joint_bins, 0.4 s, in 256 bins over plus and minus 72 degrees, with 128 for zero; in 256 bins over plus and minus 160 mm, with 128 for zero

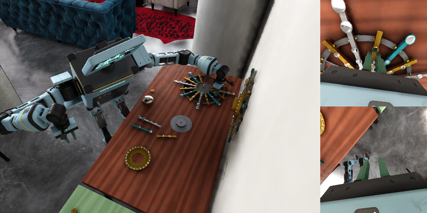R joints 139 78 -81 131 -70 107 -124, 356 -344 198, 1 0 -100, 0 -100 0, 26. L joints 85 79 -50 65 83 -90 -2, 446 687 26, 1 0 -100, 24 -97 0, 11. Torso joints 343. Base. Camera 1120 -301 1120, -55 38 -74, 57 82 0

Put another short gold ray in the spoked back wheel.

128 128 128 128 128 128 128 60 127 128 128 128 128 129 128 60 128 128 128 128
